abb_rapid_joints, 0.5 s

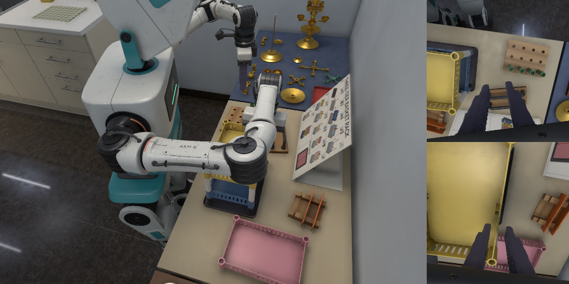R joints 98 16 -95 95 -82 98 4, 415 -70 236, -6 -19 -98, 96 -28 0, 27. L joints 101 54 -79 120 105 -104 68, 369 220 323, 0 1 -100, 0 100 1, 30. Torso joints 381. Base. Camera 316 -692 969, -6 68 -73, 100 3 -5
T_ROB_R: MoveAbsJ [97.9,16.5,-95.0,95.3,-81.6,98.1,4.5], vmax, fine, tool0;
T_ROB_R: g_MoveTo 27.3;
T_ROB_L: MoveAbsJ [100.6,54.0,-78.9,119.8,105.4,-104.0,68.2], vmax, fine, tool0;
T_ROB_L: g_MoveTo 30.0;
Set_torso [380.6];
Set_base [0.0,0.0,0.0];

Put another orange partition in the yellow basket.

T_ROB_R: MoveAbsJ [94.3,20.6,-95.9,85.7,-86.4,92.9,-4.9], vmax, fine, tool0;
T_ROB_R: g_MoveTo 23.3;
T_ROB_L: MoveAbsJ [100.6,54.1,-78.9,119.8,105.4,-104.0,68.3], vmax, fine, tool0;
